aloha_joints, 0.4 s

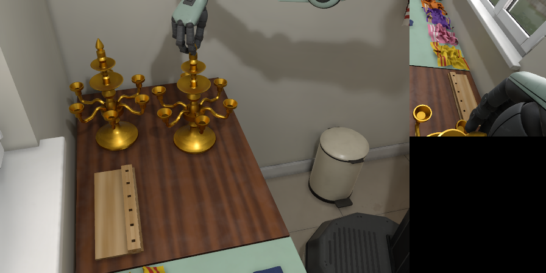R joints 13 59 42 36 -94 -77, 800 -34 389, 0 -1 -100, 36 93 0, 19, tips 20 35 149, 31 72 151, 8 74 150, -13 48 80. Torso joints 830. Base. Camera 554 1018 1009, 14 -72 -68, -98 -20 0
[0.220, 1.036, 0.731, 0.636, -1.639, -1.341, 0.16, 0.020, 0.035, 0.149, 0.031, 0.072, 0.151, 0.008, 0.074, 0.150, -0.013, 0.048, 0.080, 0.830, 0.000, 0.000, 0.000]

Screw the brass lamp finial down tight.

[0.221, 1.025, 0.754, 0.633, -1.637, -1.316, 0.02, 0.021, 0.047, 0.147, 0.030, 0.067, 0.148, 0.007, 0.070, 0.148, -0.013, 0.048, 0.074, 0.829, 0.000, 0.000, 0.000]
